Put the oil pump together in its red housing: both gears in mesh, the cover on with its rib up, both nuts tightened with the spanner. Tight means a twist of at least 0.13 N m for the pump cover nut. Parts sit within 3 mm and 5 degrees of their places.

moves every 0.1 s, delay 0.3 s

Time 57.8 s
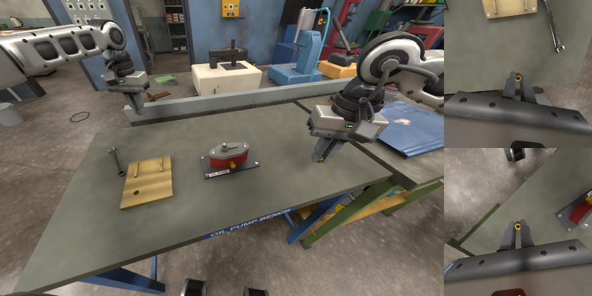C543 R560567310500600500402500518011e617530268 L431566362500600500400500501011e405516296 E507543

R469502521501481500500 L527498485500485500500
R470502521501481501500 L520499489500485499500
R470501520500481501500 L510499494499473499500
R470501520500482500500 L503500498500457500500
R470501521501482500500 L500500500500449500500e501495499
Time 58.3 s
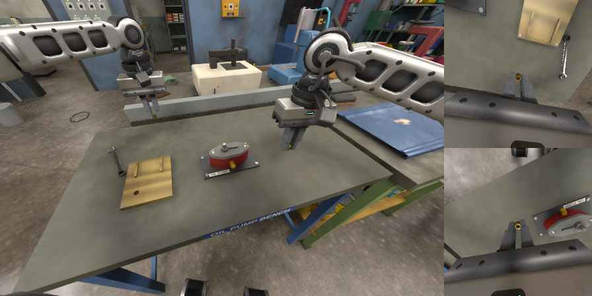C543 R542567322500600500402500480011e601528284 L448564353500600500406500467011e405513295 E507543

R470501521501481500500 L500500500500447500500
R470501520501481500500 L500499501500447500500
R472502519501483500500 L500500500500451500500e501495499
R480506514500488500500 L500500500500469500500
R489509508500493500500 L500500500500488500500
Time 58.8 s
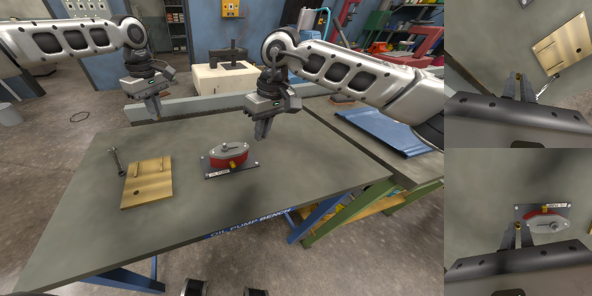C543 R528568332500600500413500451011e587528291 L449564352500600500456500410011e406511295 E507543

R496509503
R500506501
hold
hold
hold
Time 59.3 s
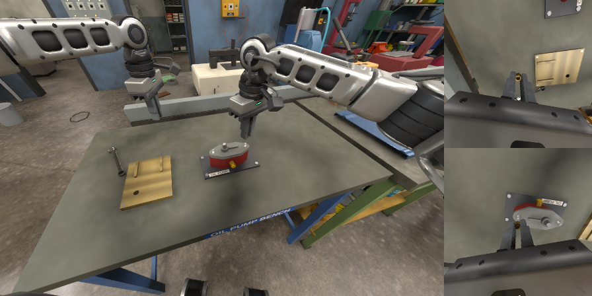C543 R520571337500600500422500438011e577528295 L449564352500600500493500400011e406510295 E507543

R500506499500497500500
R500512499500495501500
R500514500500494501500
R501512500500495500500
R500508500
R500506500
